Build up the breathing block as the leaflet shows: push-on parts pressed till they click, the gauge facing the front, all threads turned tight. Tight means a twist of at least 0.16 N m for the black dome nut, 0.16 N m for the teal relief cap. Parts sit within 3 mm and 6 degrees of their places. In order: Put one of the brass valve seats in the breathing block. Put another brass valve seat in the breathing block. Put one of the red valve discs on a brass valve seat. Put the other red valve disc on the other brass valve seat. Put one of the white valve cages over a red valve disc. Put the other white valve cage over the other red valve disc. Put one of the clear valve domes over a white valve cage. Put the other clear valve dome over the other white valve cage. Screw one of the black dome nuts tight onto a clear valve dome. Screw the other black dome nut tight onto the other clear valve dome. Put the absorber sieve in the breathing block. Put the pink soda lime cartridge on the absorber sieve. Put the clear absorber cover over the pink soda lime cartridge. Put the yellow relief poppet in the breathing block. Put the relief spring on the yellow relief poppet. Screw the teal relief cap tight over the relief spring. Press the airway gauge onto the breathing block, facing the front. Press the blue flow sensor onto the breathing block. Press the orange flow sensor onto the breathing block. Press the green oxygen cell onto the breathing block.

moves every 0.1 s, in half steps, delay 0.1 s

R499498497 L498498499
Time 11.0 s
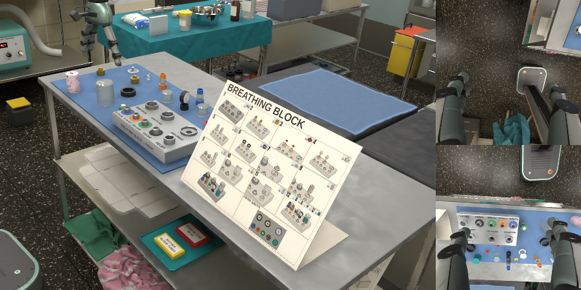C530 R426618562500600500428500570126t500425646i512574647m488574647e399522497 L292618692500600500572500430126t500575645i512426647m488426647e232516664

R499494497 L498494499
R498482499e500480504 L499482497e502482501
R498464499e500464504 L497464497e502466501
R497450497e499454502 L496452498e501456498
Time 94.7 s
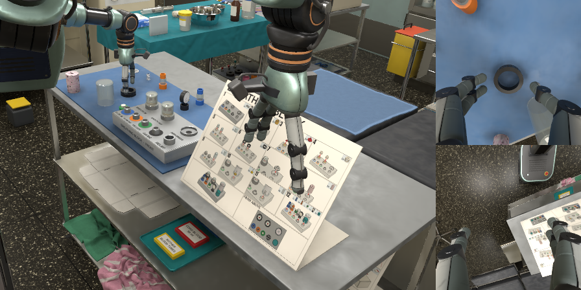C530 R527596398500600500466500594126t500425646i512574647m488574647e474499351 L429676640500600500503500400073t500546645i512456646m488455647e383592580

hold
hold
L497510498t500495500i500505500m500505500
L497520498
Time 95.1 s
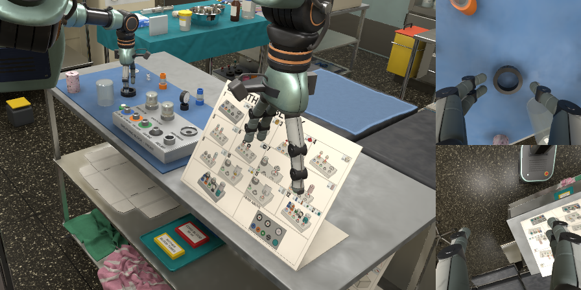C530 R527596398500600500466500594126t500425646i512574647m488574647e474499351 L429677640500600500503500400071t500545645i512456646m488456647e383593580

L497522498t500495500i500505500m500505500
L498516499t500495500i500505500m500505500
Lt500495500i500505500m500505500
Lt500495500i500505500m500505500
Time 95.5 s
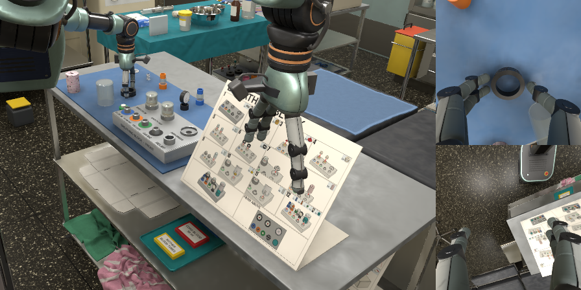C530 R527596398500600500466500594126t500425646i512574647m488574647e474499351 L429680640500600500503500400060t500539645i512462646m488462647e385595579

Lt500495500i500505500m500505500
Lt500495500i500505500m500505500
Lt500495500i500505500m500505500
Lt500501500i500499500m500505500
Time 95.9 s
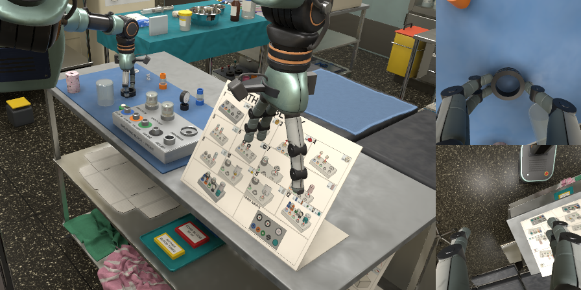C530 R527596398500600500466500594126t500425646i512574647m488574647e474499351 L429680640500600500503500400051t500535646i512466647m488468647e385595579

Lt500497500i500502500m500502500
Lt500490498i500507499m500506499
L498494499500498500500t500483496i500512498m500510498
L500472497500490500500t500482495i500513497m500512497
L502446494500480500500i500514497m500514497
L507422483500464500500t500483496i500515497
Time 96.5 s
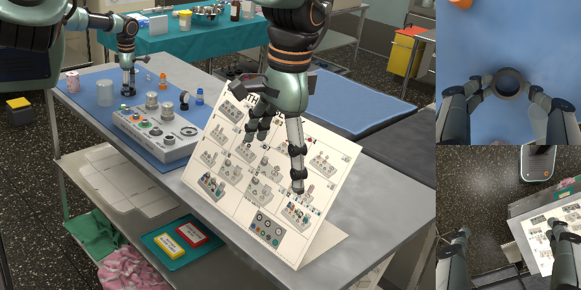C530 R527596398500600500466500594126t500425646i512574647m488574647e474499351 L430677640500600500507500400047t500532645i512467647m488468647e382592581

L515410469498448499500
L525416451498438499500
L534430438500432500500
L540446426500428500500
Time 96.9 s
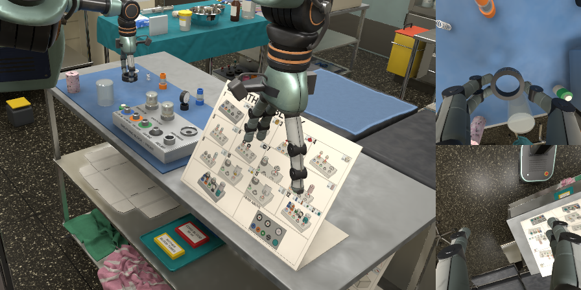C530 R527596398500600500466500594126t500425646i512574647m488574647e474499351 L433662634500600500539500408047t500532645i512467647m488469647e374582585

L546456417498424499500
L547468416498424499500
L547476416498426499500
L548482414498428499500
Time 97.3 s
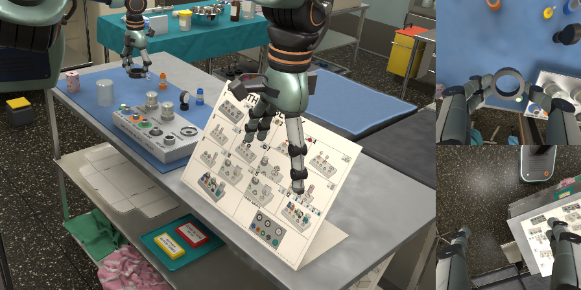C530 R527596398500600500466500594126t500425646i512574647m488574647e474499352 L444652616500600500584500446047t500532645i512467647m488469647e372577586

L548488414500432500500
L547494416500438500500
L542502427498448499500
L530514447498464499500
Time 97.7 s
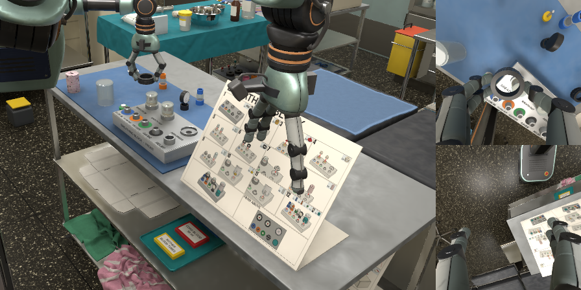C530 R527596398500600500466500594126t500425646i512574647m488574647e474499351 L454650598500600500599500489047t500532645i512467647m488469647e377593578

L515524472500478500500
L502518490500490500500
L498506496
hold
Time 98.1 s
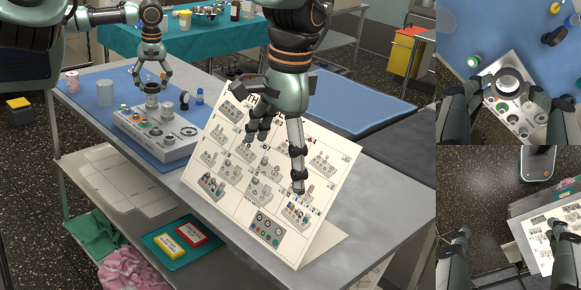C530 R527596398500600500466500594126t500425646i512574647m488574647e474499351 L457654593500600500600500504047t500532645i512467647m488469647e380599574

hold
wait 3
L497498500
hold
hold
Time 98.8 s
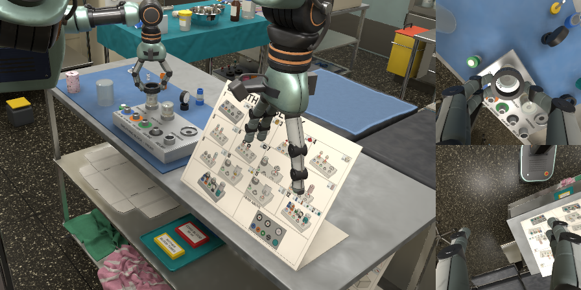C530 R527596398500600500466500594126t500425646i512574647m488574647e474499351 L457654593500600500600500503047t500532645i512467647m488469647e380599574

hold
L497502498500500503500
L496506495
L498510496
L497512498
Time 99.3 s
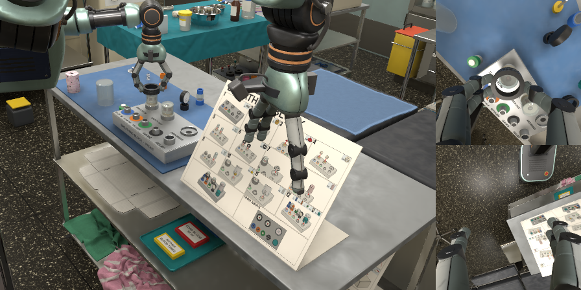C530 R527596398500600500466500594126t500425646i512574647m488574647e474499351 L457656592499600500600501503047t500532645i512467647m488469647e380601573

L498518499
L498522499
L498524499
L498526499
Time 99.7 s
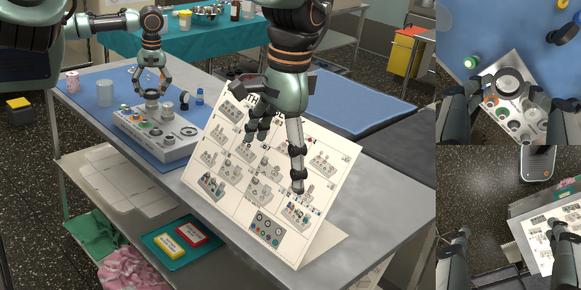C530 R527596398500600500466500594126t500425646i512574647m488574647e474499351 L457660592499600500600501503047t500532645i512467647m488469647e381604570

L498526499
L497524500
L497516498
L497508498500506500500
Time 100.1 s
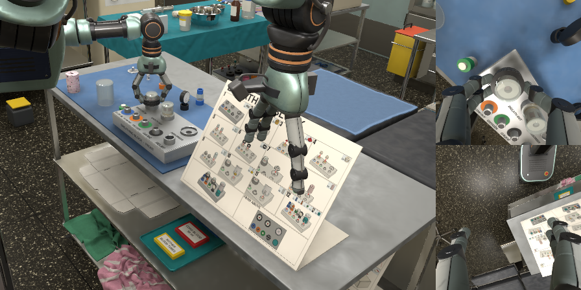C530 R527596398500600500466500594126t500425646i512574647m488574647e474499351 L457665592499600500600501503047t500532645i512468647m488469647e382606568

L496502499500536500500
L497500498500570500500
L497500498500596500500
L497500498500612500500
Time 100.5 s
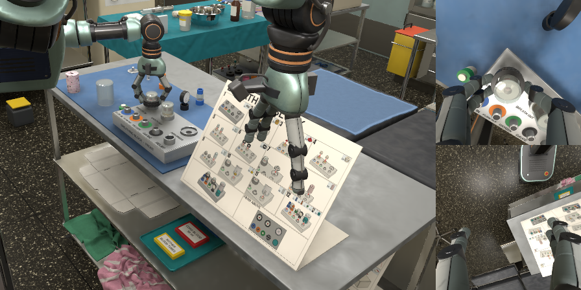C530 R527596398500600500466500594126t500425646i512574647m488574647e474499351 L457666592499600501592501461047t500532645i512468647m488469647e382607567

L497500498500618500500
L495500497500618500500
L495500497500620500500
L495500497500620500500
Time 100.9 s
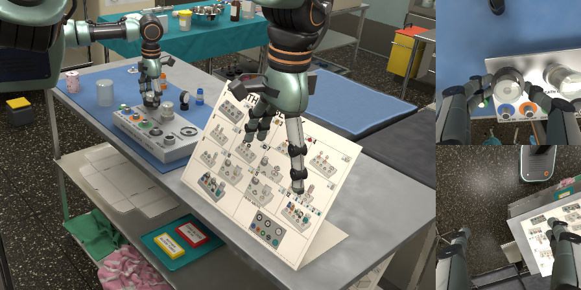C530 R527596398500600500466500594126t500425646i512574647m488574647e474499351 L456666592499600502529502404047t500532645i512468647m488469647e381606567

L495500497499616502500
L494500498499618502500
L494500498499618502500
L494500498500618500500
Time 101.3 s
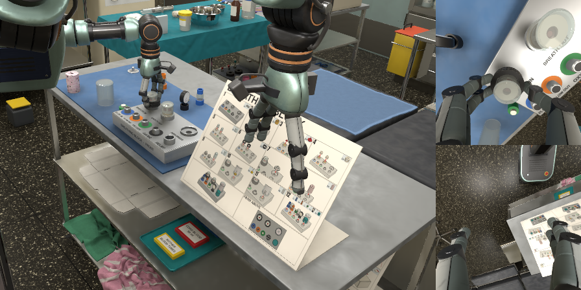C530 R527596398500600500466500594126t500425646i512574647m488574647e474499351 L456666592500600502447502415047t500532645i512467647m488469647e380606568

L494500498500618500500
L494500498499618502500
L496500499499620502500
L496500499499620502500
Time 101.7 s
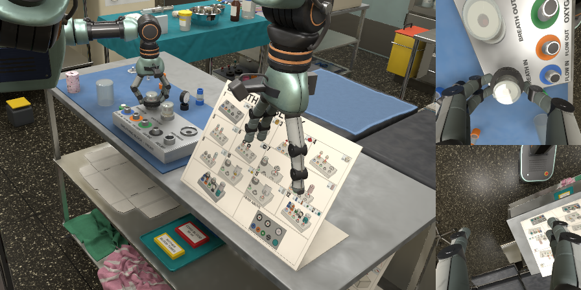C530 R527596398500600500466500594126t500425646i512574647m488574647e474499351 L456666593501600501401501486047t500531645i512467647m488468647e379605569

L496500499499618502500
L497500498499618502500
L497500498499620502500
L496500499500618500500
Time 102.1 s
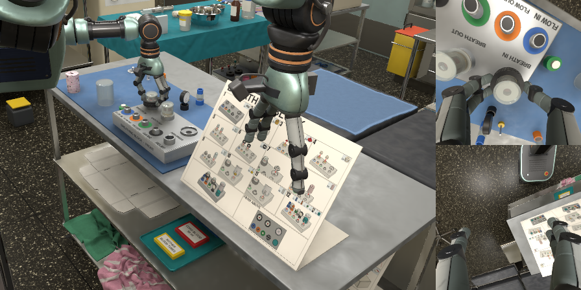C530 R527596398500600500466500594126t500425646i512574647m488574647e474499351 L457666593501600500425501566047t500532645i512467647m488468647e380605569

L497500498502620501500
L495500497502618501500
L495500497500618503500
L497500498500618503500
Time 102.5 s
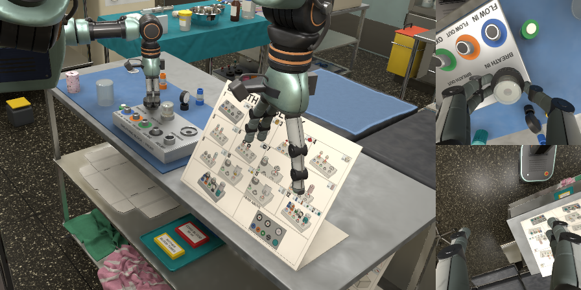C530 R527596398500600500466500594126t500425646i512574647m488574647e474499351 L457666593501600499501501600047t500532645i512467647m488469647e381605568

L497500498500620500500
L494500498500618500500
L494500498502610501500
L496500499502594501500
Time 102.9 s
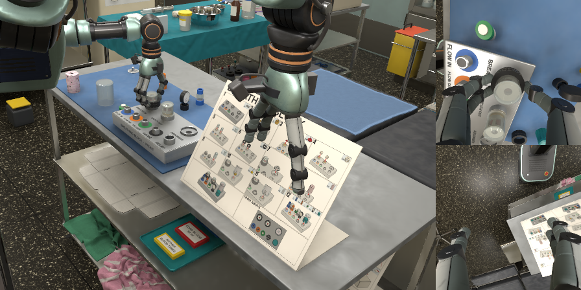C530 R527596398500600500466500594126t500425646i512574647m488574647e474500351 L457666592500600499575501566047t500533646i512468646m488469647e381606568

L496500499500556500500
L496500499500520500500
hold
hold
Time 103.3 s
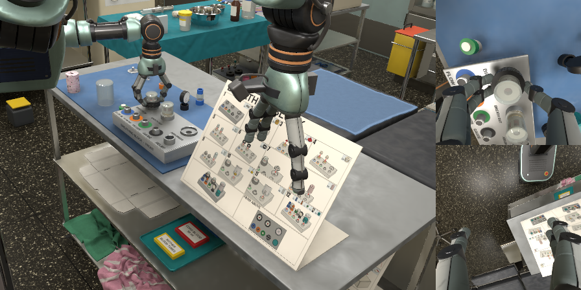C530 R527596398500600500466500594126t500425646i512574647m488574647e474499351 L457666592499600500589501545048t500534646i512468646m488469646e382606568

Lt500487497i500510498m500509498
Lt500495499i500503499m500503499
Lt500501500i500499500m500499500
L497500500500500500500t500502500i500498500m500498500
Lt500503500i500496500m500496500
Lt500503500i500495500m500495500
Lt500504500m500494500
Lt500502500m500496500
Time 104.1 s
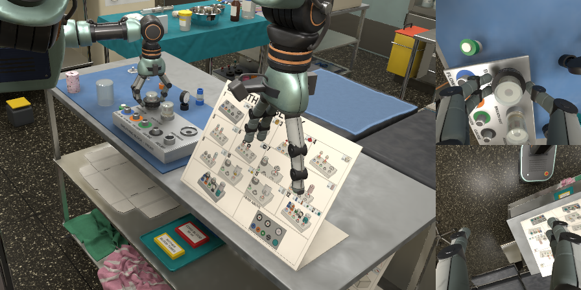C530 R527596398500600500466500594126t500425646i512574647m488574647e474499351 L457666592499600500590501545057t500538646i512463646m488464646e382606568

L498498499500494500500
L497498500500464500500
L497498500500430500500
L497498500500404500500
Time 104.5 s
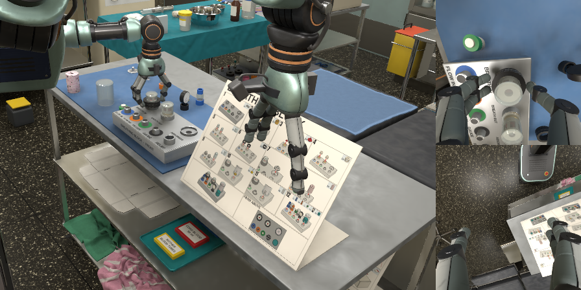C530 R527596398500600500466500594126t500425646i512574647m488574647e474499351 L457666592499600499575501566060t500539646i512462646m488462646e382606568

L497498500501390498500
L496498502501382498500
L496498499500382500500
L496498499500382500500
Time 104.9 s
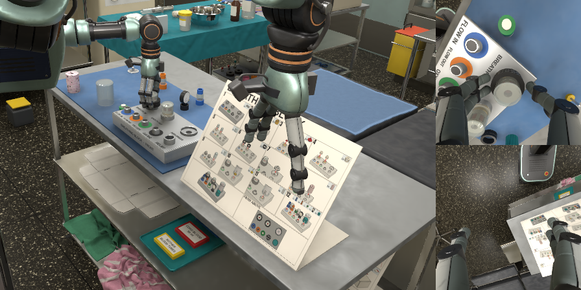C530 R527596398500600500466500594126t500425646i512574647m488574647e474499351 L456666593500600500502500600060t500539646i512462646m488462646e381605568

L497498498500380500500
L496498499500382500500
L497498498498382499500
L497498498500382497500
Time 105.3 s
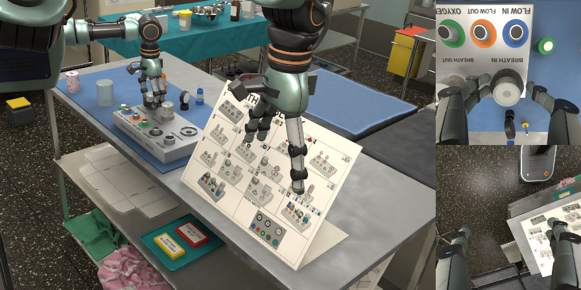C530 R527596398500600500466500594126t500425646i512574647m488574647e474499351 L456666593501600500425501566060t500539646i512462646m488462646e380605569

L497498498500382500500
L497498498500384500500
L497498498500380500500
L498498499500382500500
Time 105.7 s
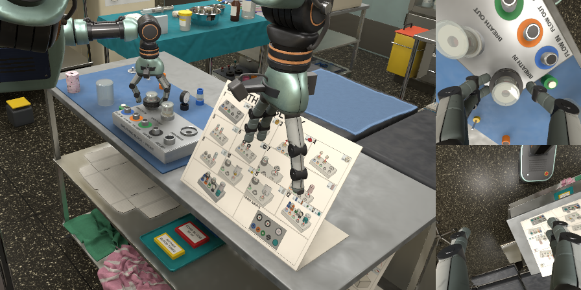C530 R527596398500600500466500594126t500425646i512574647m488574647e474499351 L456666592501600501401501486060t500539646i512462646m488462646e379605568

L500498497500380500500
L500498497500382500500
L500498497501380498500
L500498497501382498500
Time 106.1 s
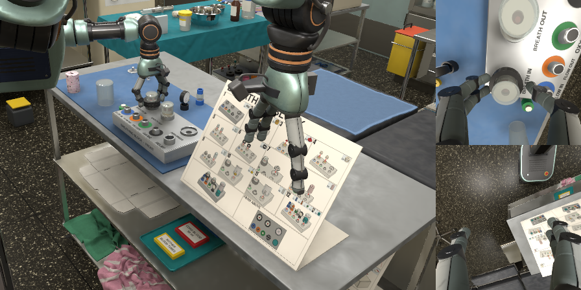C530 R527596398500600500466500594126t500425646i512574647m488574647e474499351 L456666592500600501447501415060t500539646i512462646m488462646e380606568

L500498497500382500500
L501498498500380500500
L500500500500382500500
L500500500500380500500
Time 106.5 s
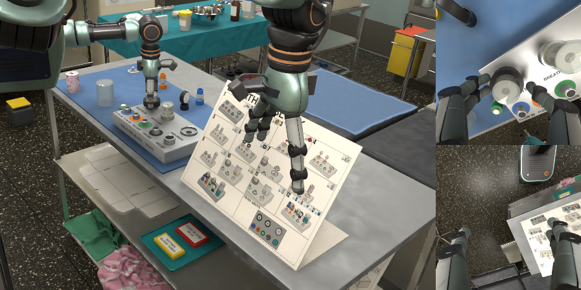C530 R527596398500600500466500594126t500425646i512574647m488574647e474499351 L456666592499600501530501404060t500539646i512462646m488462646e381606567

L500498500500382500500
L500498500501380498500
L499498502501382498500
L497498500500392500500
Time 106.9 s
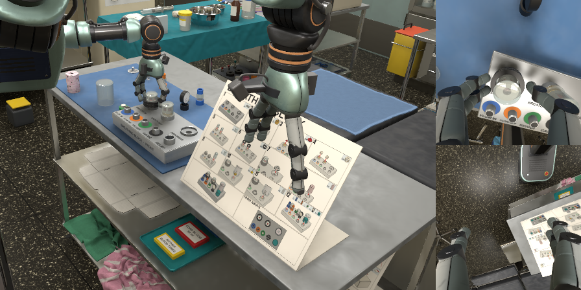C530 R527596398500600500466500594126t500425646i512574647m488574647e474499351 L457666592499600501592501461060t500539646i512462646m488462646e381607567

L497498500500408500500
L500498500500444500500
L500498500500476500500
hold
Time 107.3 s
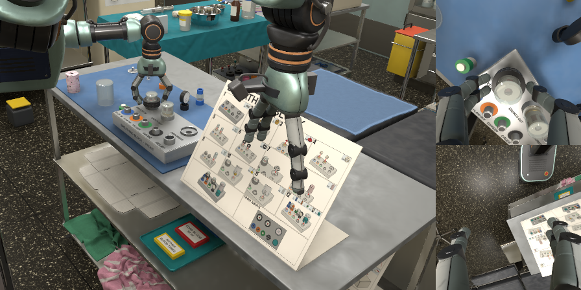C530 R527596398500600500466500594126t500425646i512574647m488574647e474499351 L457666592499600500600501504060t500539646i512462646m488462646e382607567

hold
Lt500496500i500504500m500504500
Lt500495500i500505500m500505500
Lt500495500m500505500
Lt500495500i500505500m500505500
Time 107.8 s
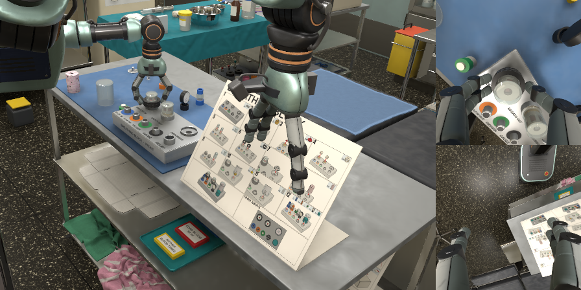C530 R527596398500600500466500594126t500425646i512574647m488574647e474499351 L457666592499600500600501504053t500536646i512465646m488465646e382607567

Lt500500499i500505500m500505500
Lt500501500i500500501m500505500
Lt500493499i500504500
Lt500485497i500508498m500507498
L498498499500506500500t500480495i500513497m500511497
L498498499500536500500
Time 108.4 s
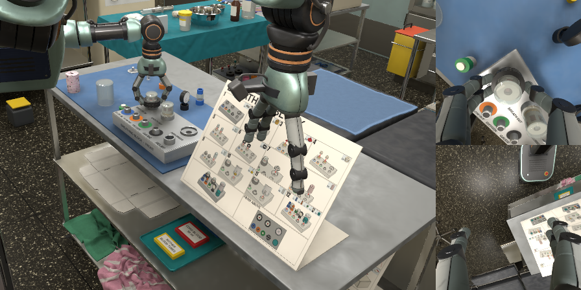C530 R527596398500600500466500594126t500425646i512574647m488574647e474499351 L457666592499600500600501504048t500534645i512468647m488469647e382607567

L497498498500572500500i500513497m500512497
L497498498500598500500
L497498498500612500500
L497498498500616500500
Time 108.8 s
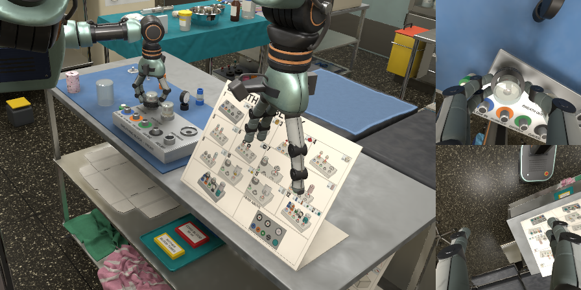C530 R527596398500600500466500594126t500425646i512574647m488574647e474499351 L457666592499600501582502442047t500533645i512468647m488469646e382607567

L495498497500620500500
L495498497500620500500
L495498497498616499500
L494498498498616499500
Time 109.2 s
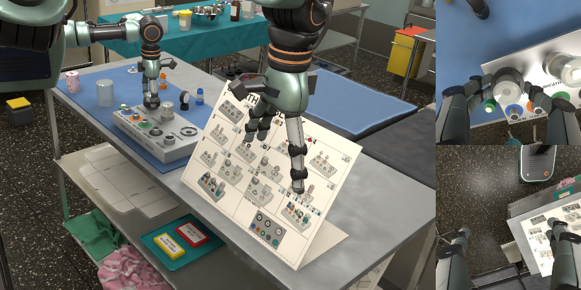C530 R527596398500600500466500594126t500425646i512574647m488574647e474499351 L456666592500600501509501400047t500532645i512467647m488468646e380606567

L494498498500618500500
L496498499500620500500
L496498499499620502500
L496498499499616502500
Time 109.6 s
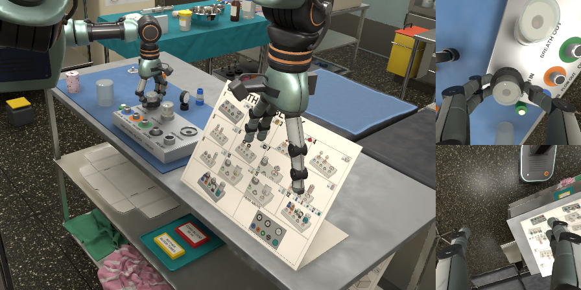C530 R527596398500600500466500594126t500425646i512574647m488574647e474499351 L456667592501600501430501428047t500532645i512467647m488468646e379605568

L497498498500620500500
L497498498500622500500t500484496i500515497m500514497
L497498498500620500500
L497498498499618502500
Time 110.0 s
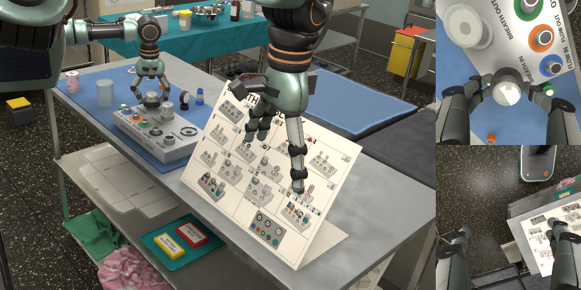C530 R527596398500600500466500594126t500425646i512574647m488574647e474499351 L456667593502600501400502508047t500532645i512467647m488468646e379605568

L497498498499616502500
L497498498500618500500
L497498498500620500500
L495498497502620501500
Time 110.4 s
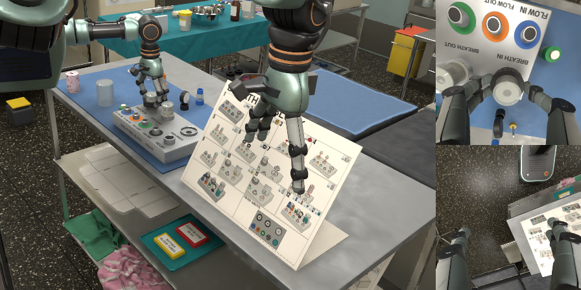C530 R527596398500600500466500594126t500425646i512574647m488574647e474500351 L457667593501600499441501581047t500532645i512467647m488468646e380605569

L495498497502618501500
L497498498500618503500
L497498498500620503500
L495498497500616500500
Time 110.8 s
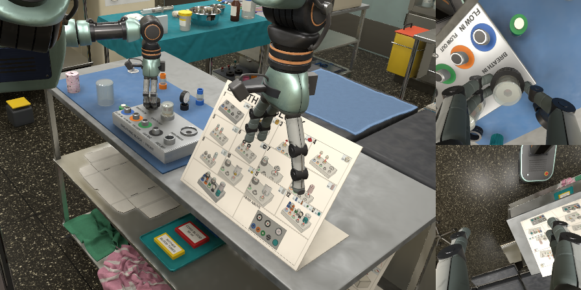C530 R527596398500600500466500594126t500425646i512574647m488574647e474500351 L457667593500600499523501597047t500532645i512468647m488469646e381606568

L494498498500618500500
L496498499500608500500
L496498499502594501500
L496498499502556501500
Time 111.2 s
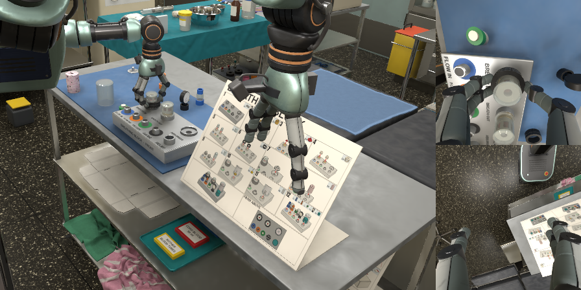C530 R527596398500600500466500594126t500425646i512574647m488574647e474500351 L457667592499600499585501553047t500533645i512468646m488469646e382606567

L496498499500522500500
L496498499500504500500
hold
hold
Lt500487497i500510498m500509498
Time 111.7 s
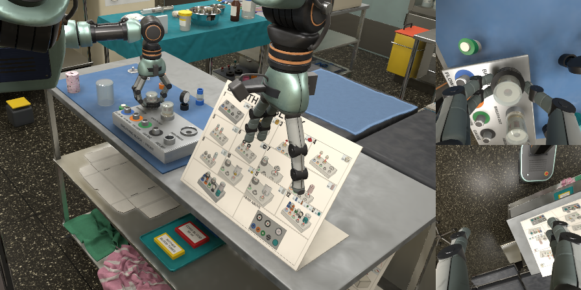C530 R527596398500600500466500594126t500425646i512574647m488574647e474499351 L457667592499600500590501545050t500535645i512467646m488468646e382607567

Lt500496499i500503499m500503499
Lt500501500i500499500m500499500
Lt500502500i500498500m500498500
L497498500t500502500i500496500m500496500
Lt500503500i500495500m500495500
Lt500503500m500495500
Lt500503500
L498498499500494500500t500501500
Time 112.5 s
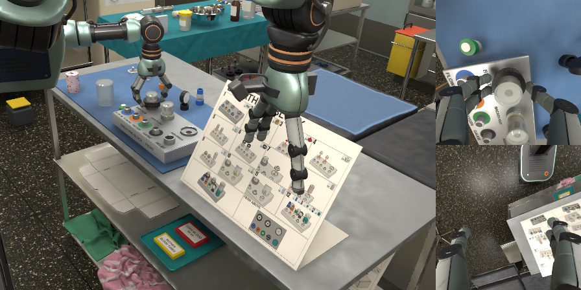C530 R527596398500600500466500594126t500425646i512574647m488574647e474499351 L457667592499600500589501545058t500538645i512463646m488464646e382607567

L497498500500464500500
L497498500500430500500
L497498500500404500500
L497498500501388498500
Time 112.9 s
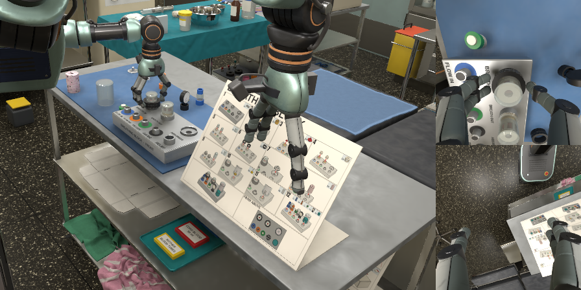C530 R527596398500600500466500594126t500425646i512574647m488574647e474499351 L457667592499600499569501572060t500539645i512462646m488463646e382606568

L496498502501380498500
L494498501500382500500
L496498499500384500500
L497498498500382500500
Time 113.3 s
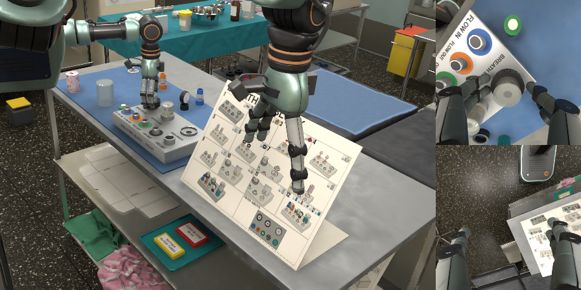C530 R527596398500600500466500594126t500425646i512574647m488574647e474499351 L456667593500600499491501600060t500539645i512462646m488463646e380606568

L497498498500382500500
L497498498498382499500
L497498498501380498500
L497498498501382498500
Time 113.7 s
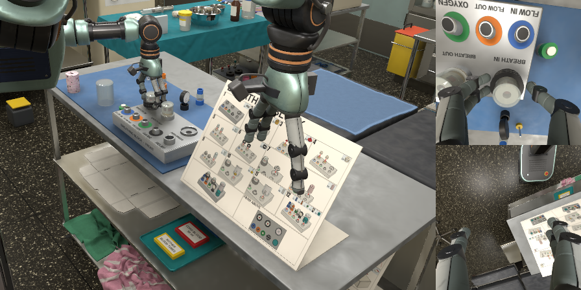C530 R527596398500600500466500594126t500425646i512574647m488574647e474499351 L456667592501600500418501558060t500539645i512462646m488463646e380605568

L497500498500382500500
L497498498500384500500
L500498497500382500500
L500498497500382500500
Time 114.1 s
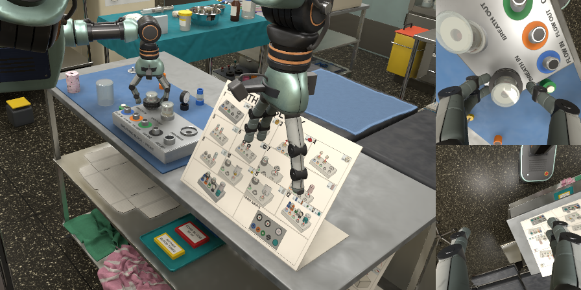C530 R527596398500600500466500594126t500425646i512574647m488574647e474499351 L456667592500600501403501475060t500539645i512462646m488462646e380606568

L500498497501382498500
L498498499501380498500
L498498499500380500500
L500498497500380500500
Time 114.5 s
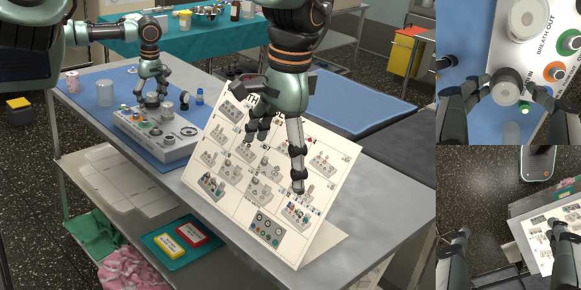C530 R527596398500600500466500594126t500425646i512574647m488574647e474499351 L456667592500600501446501416060t500539645i512462646m488462646e380606567

L501498498501382498500
L500498500501384498500
L500498500500380500500
L500500500500380500500
